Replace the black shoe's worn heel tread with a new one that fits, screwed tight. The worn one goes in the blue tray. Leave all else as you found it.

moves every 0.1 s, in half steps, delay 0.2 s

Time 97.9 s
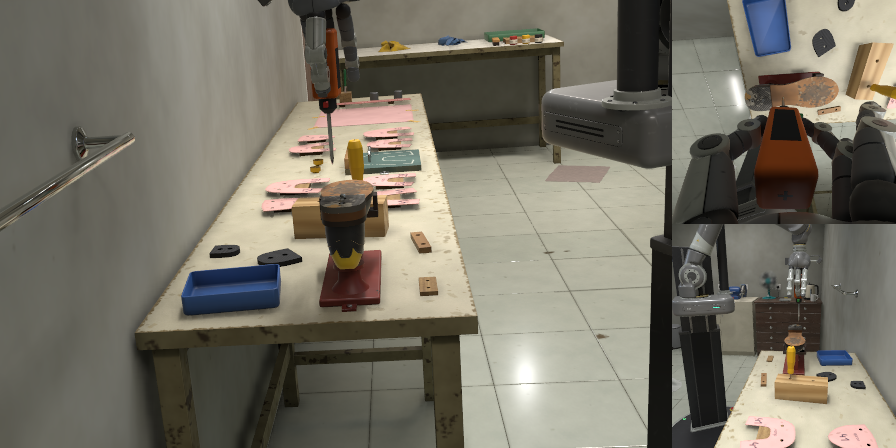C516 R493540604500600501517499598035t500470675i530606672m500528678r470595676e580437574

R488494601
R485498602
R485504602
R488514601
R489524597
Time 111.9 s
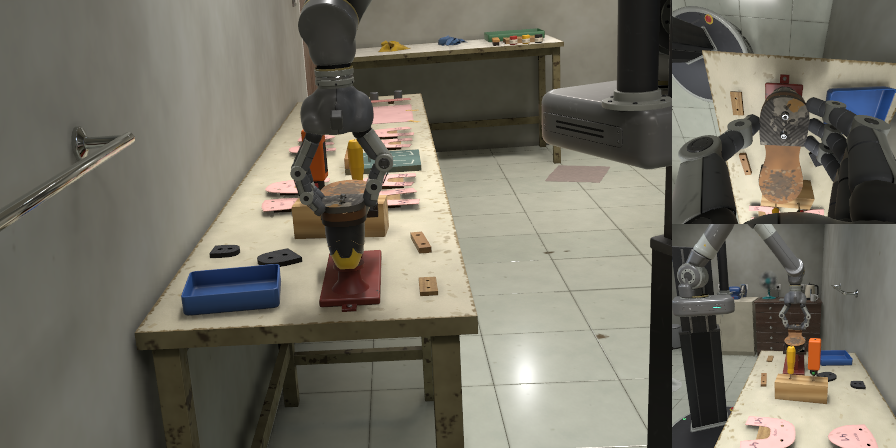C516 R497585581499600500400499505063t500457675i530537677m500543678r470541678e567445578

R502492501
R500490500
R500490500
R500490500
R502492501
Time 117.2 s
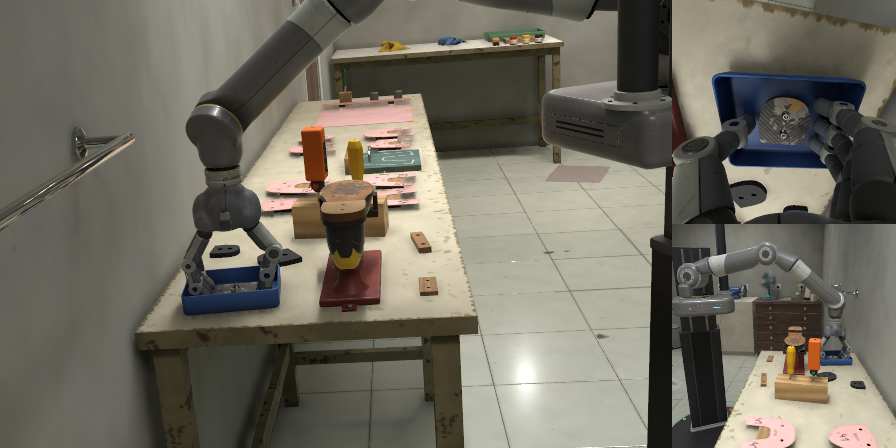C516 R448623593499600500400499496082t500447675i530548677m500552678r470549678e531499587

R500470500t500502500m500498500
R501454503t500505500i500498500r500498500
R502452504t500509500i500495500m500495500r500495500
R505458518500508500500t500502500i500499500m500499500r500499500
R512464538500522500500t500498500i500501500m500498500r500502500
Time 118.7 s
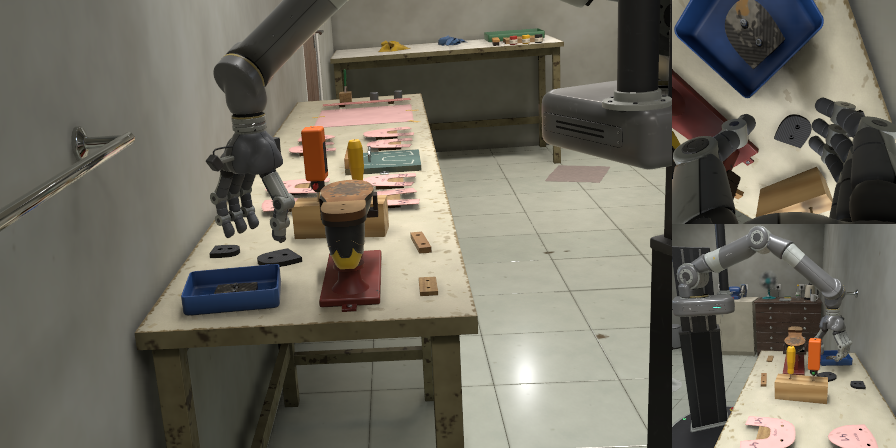C516 R460608630499600501438498579078t500449676i530549678m500550678r470549678e537485596

R513520544500524500500
R508526521500510500500
R503522507
R500510500
hold
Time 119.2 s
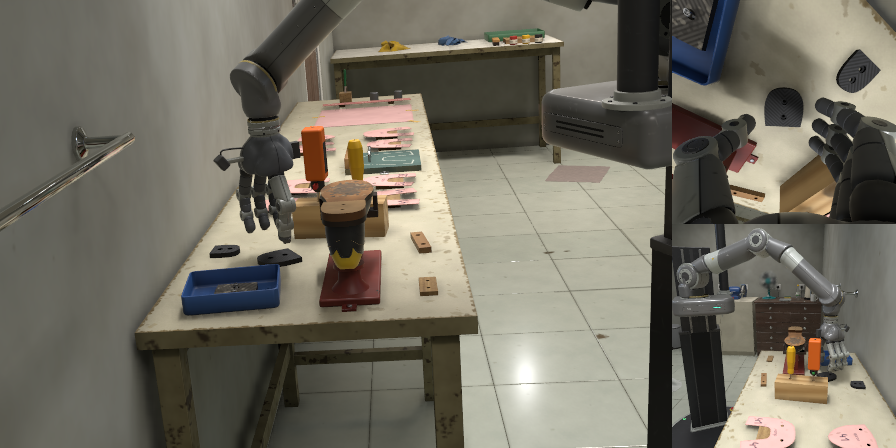C516 R463613640499600501456499590078t500449676i530549678m500550678r470549678e536489601

hold
R502516501t500496500i500504500m500504500r500504500
R502534501t500495500i500505500m500505500r500505500
R502540501t500495500
R500536500502500501500
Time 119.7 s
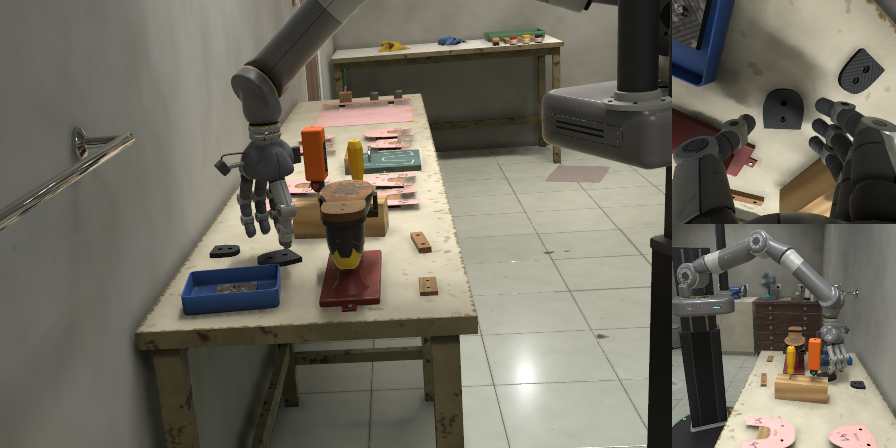C516 R463616640500600501456499590081t500447676i530551678m500551678r470551678e535492601

R500528500
R500520500i500501500
hold
hold
R500502500
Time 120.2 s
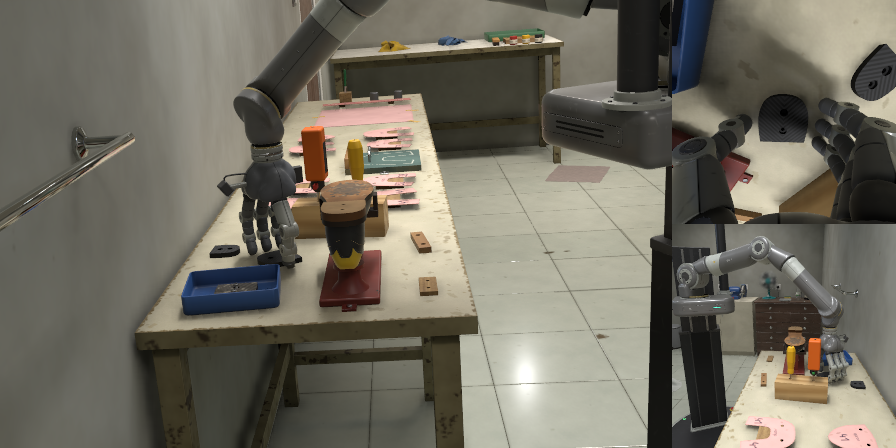C516 R463624640499600501456498590087t500444676i530554678m500554678r470554678e534496602

hold
Rt500505500i500496500m500496500r500496500
Rt500512500i500488500m500488500r500488500
Ri500488500m500488500r500488500
Rt500512500i500488500m500488500r500488500
Rt500512500i500495500m500499500r500495500
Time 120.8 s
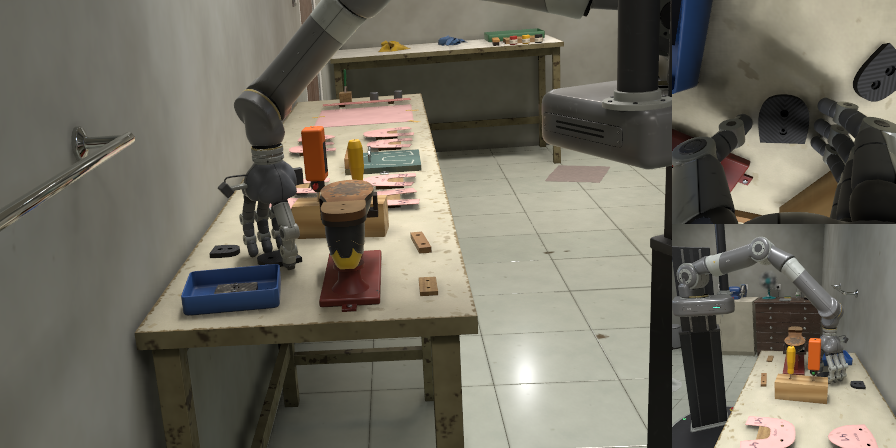C516 R463624640499600501456499590077t500448676i530548678m500548678r470547678e534497602

Rt500499500i500495500m500502500r500499500
Rt500501500i500499500m500498500r500499500
Rt500503499i500499499m500494499r500497499
Rt500508499i500498499r500495499
hold
R502500501t500509499i500498500r500495500
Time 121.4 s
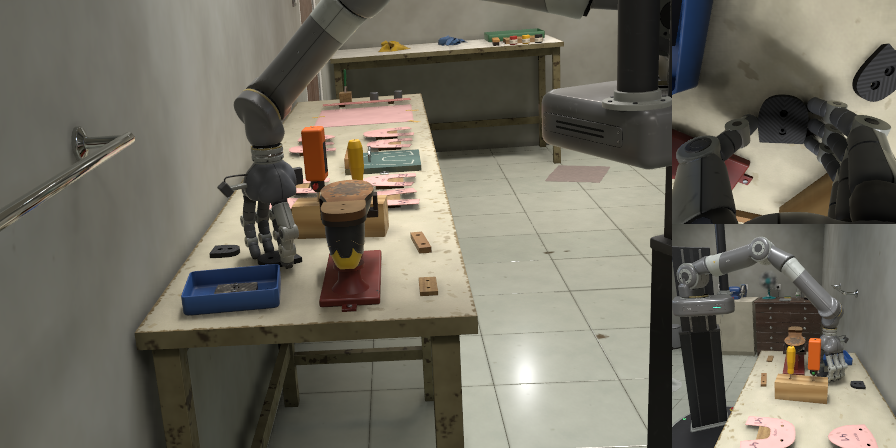C516 R463624640499600501456499590066t500453676i530538677m500542678r470541678e534497602

R502492501i500498500m500495500
R500480500
R500466500500496500500t500506499
R500456500500492500500
R501436498500486500500
R505418496501480498500
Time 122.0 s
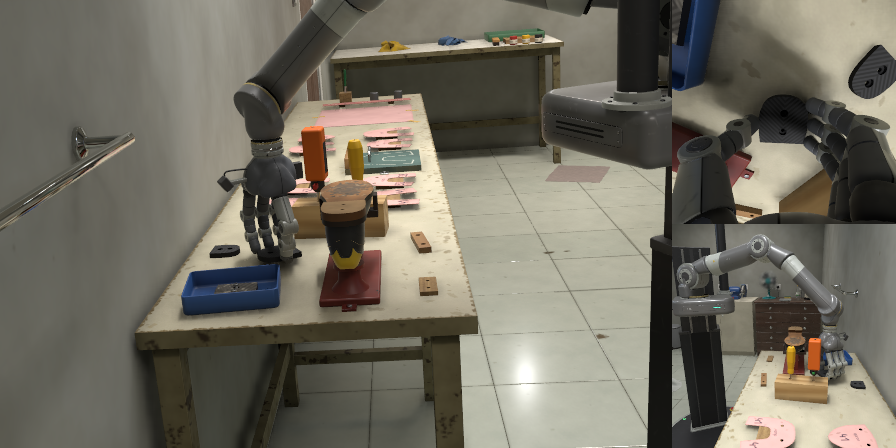C516 R463619640499600501454499589065t500455676i530537677m500543678r470541678e536492602

R507404493500474500500
R510400488498468499500
R514398481499466497500
R518404476499466497500
R524412466499464497500
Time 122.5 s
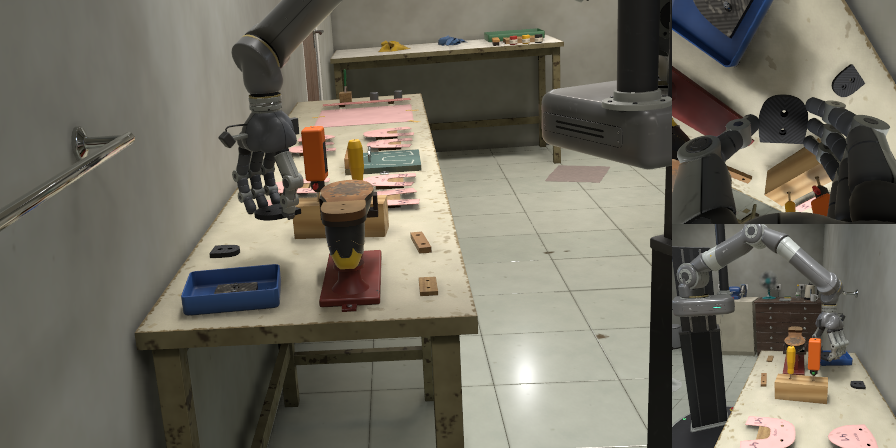C516 R465595638498600501434498575065t500454676i530536677m500542678r470541678e544473600

R533422459499464497500
R540436447498464499500
R547450437498464499500
R554468430499466497500e545448467
R557484425499466497500
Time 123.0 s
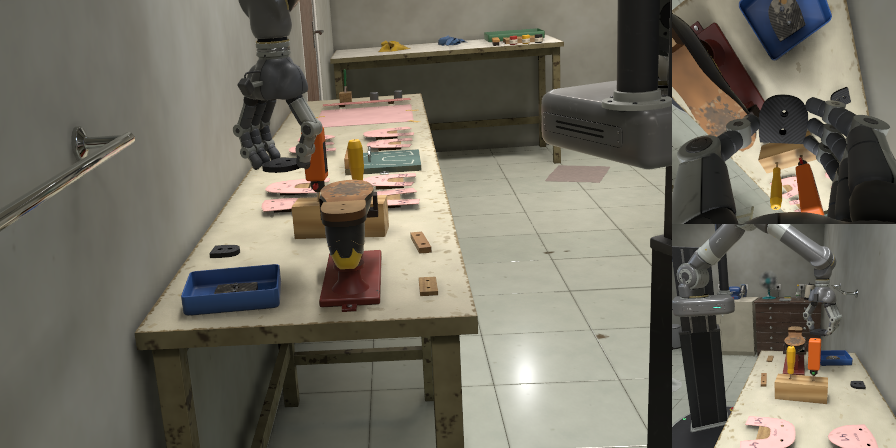C516 R473573626498600501413498549065t500455676i530536677m500542678r470541678e557455594

R560496420499466497500
R561502418499466497500
R560506420499470497500
R555508428499476497500
R541514446499482497500
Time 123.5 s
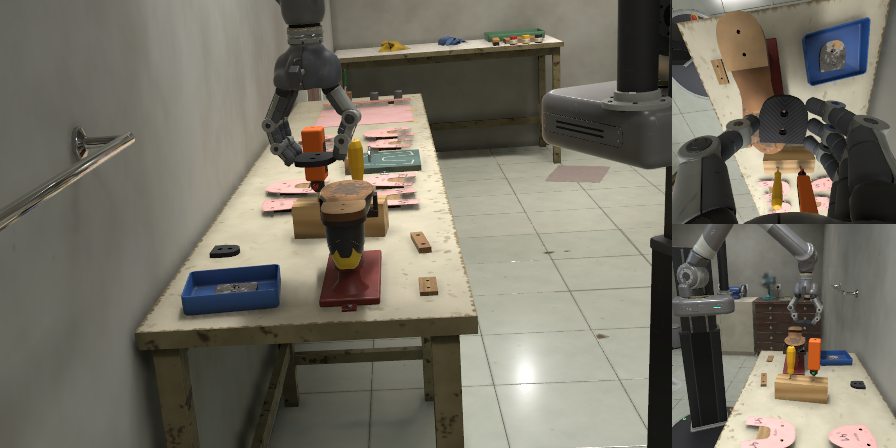C516 R490571604499600501402499517065t500455676i530536677m500542678r470541678e570443586

R527516465498488499500
R512512484
R505504496
hold
hold
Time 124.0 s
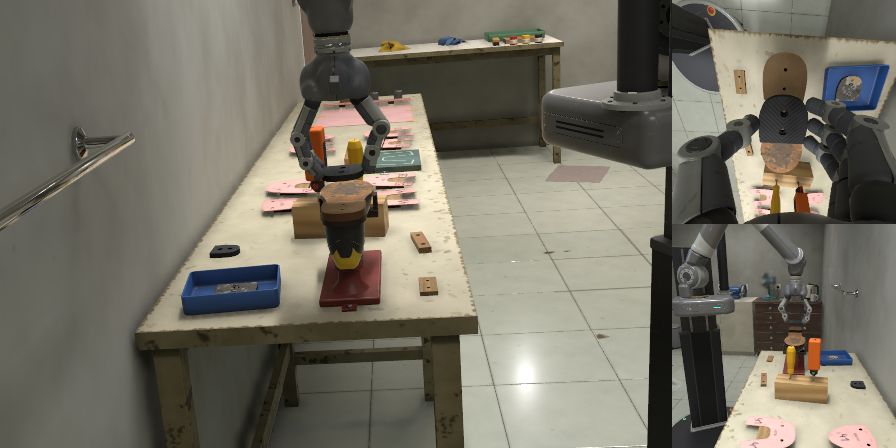C516 R498574593500600500400499505065t500454676i530536677m500542678r470541678e573441584

R500506486
R498514470500498500500
R498518461
R500518460501498503500
R500520460
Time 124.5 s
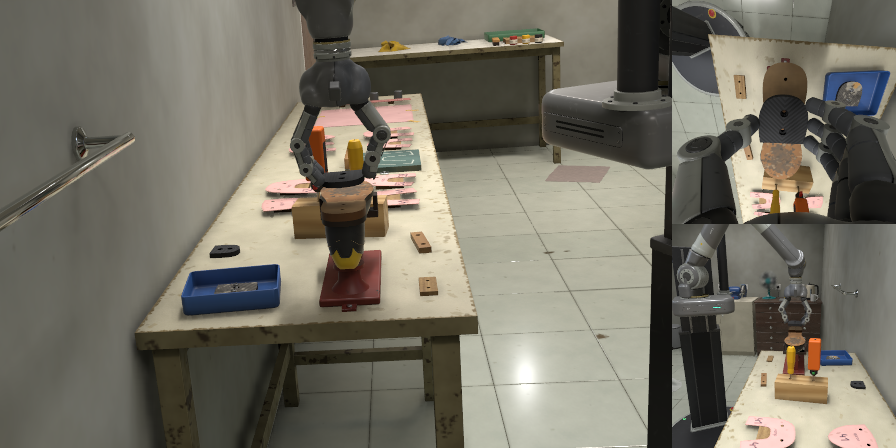C516 R497577588500600500400500504065t500454676i530536677m500542678r470541678e571442582

R500522462499498502500
R499522476499498502500
R500518493
R500514500
R502510501
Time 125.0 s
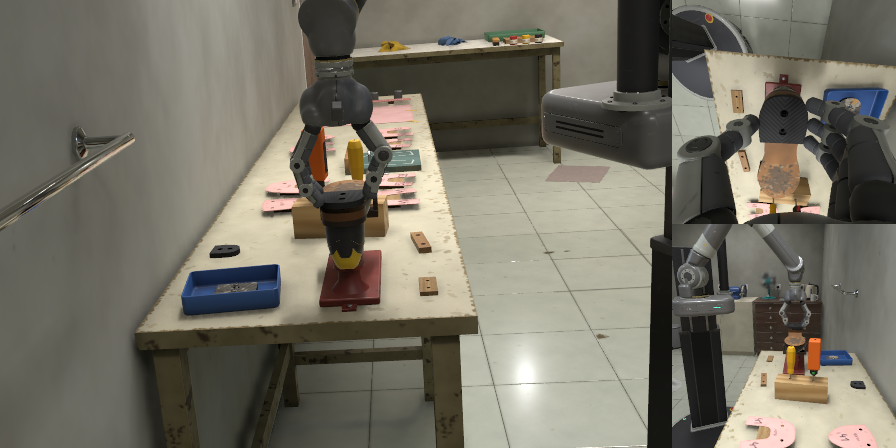C516 R497582580498600500400498503065t500454676i530536677m500542678r470541678e569444580

R502506501
hold
R500502500
Rt500507499i500499500m500494499r500494499
Rt500505499m500496499r500496499
Rt500502500i500499500m500499500r500499500
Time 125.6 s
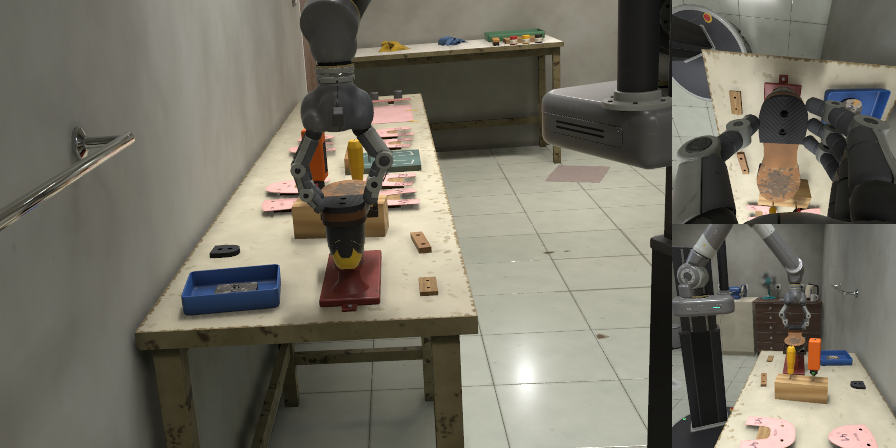C516 R497584580498600500400498503066t500454676i530536677m500543678r470541678e568444580

Rt500499500i500501500m500501500r500501500
Rt500498500i500503500m500503500r500503500
Rt500497500i500505500m500504500r500504500
Rt500496500i500505500m500505500r500505500
Rt500493500i500511500m500505500r500507500
Rt500496500r500505500
Rt500499500
hold
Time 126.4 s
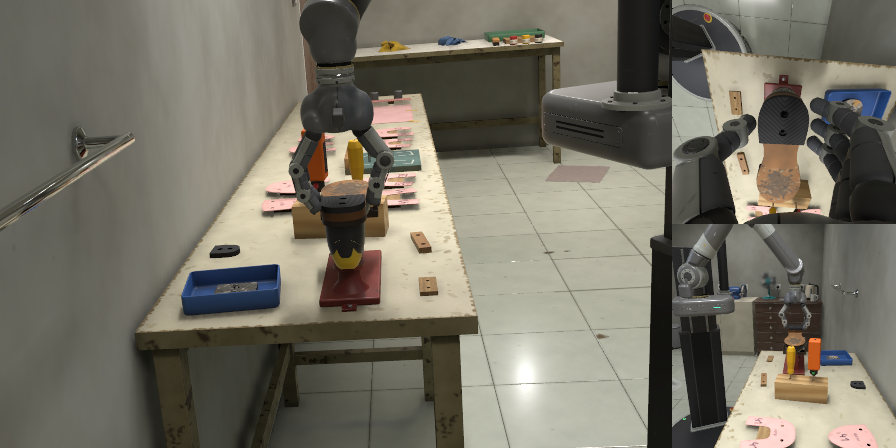C516 R497584580498600500400498503078t500448675i530546677m500549678r470548678e568444580

R500498500
R500490500i500501501
R502480501
R502476501
R500480500
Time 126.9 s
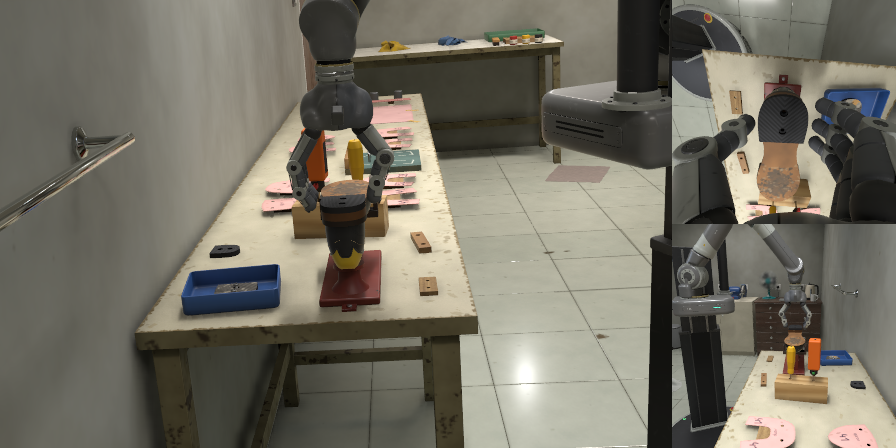C516 R497582580498600500400498503078t500448676i530550678m500549678r470549678e569444580

R500488500
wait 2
R500500500
Rr500501500
Rt500494502i500511501m500506501r500510501
Rt500483504i500531500m500519503r500532500
